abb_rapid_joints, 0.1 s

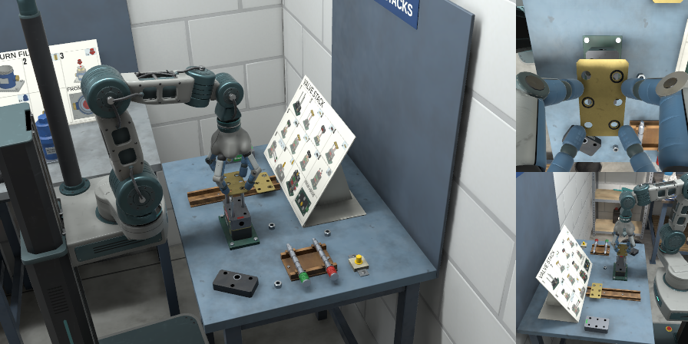R joints 79 -83 -13 123 0 70 53, 348 -145 178, 0 0 -100, 65 -76 0, 65, tips 0 -42 157, 43 0 157, 0 43 157, -43 0 157. Torso joints 589. Base. Camera 3 -1466 1080, 25 80 -54, 94 -33 -5
MoveAbsJ [78.8,-83.1,-13.1,123.3,0.4,69.9,53.0], vmax, fine, tool0;
g_MoveTo 65.4;
Set_thumb [0.0,-41.9,156.8];
Set_index [43.1,0.0,156.8];
Set_middle [0.0,42.5,157.0];
Set_ring [-42.6,0.0,156.9];
Set_torso [588.8];
Set_base [0.0,0.0,0.0];

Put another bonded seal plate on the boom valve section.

MoveAbsJ [78.9,-82.9,-12.6,124.1,0.4,68.6,52.8], vmax, fine, tool0;
g_MoveTo 50.5;
Set_thumb [0.0,-33.9,154.8];
Set_index [30.1,0.0,153.6];
Set_middle [0.0,28.7,153.5];
Set_ring [-29.7,0.0,153.7];
Set_base [0.1,0.0,0.0];
